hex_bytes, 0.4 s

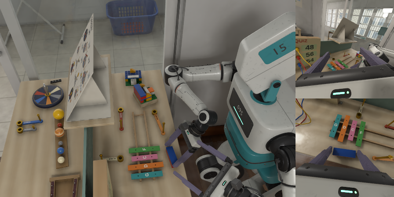R 108 1127 722, -53 84 -14, -26 0 97, 105. L 145 896 555, -71 7 70, 63 -38 68, 128. Base. Camera 1165, 0 72 69, 100 0 0

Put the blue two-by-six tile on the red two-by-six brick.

8298037A78008008002EF800800800800800800000800800800
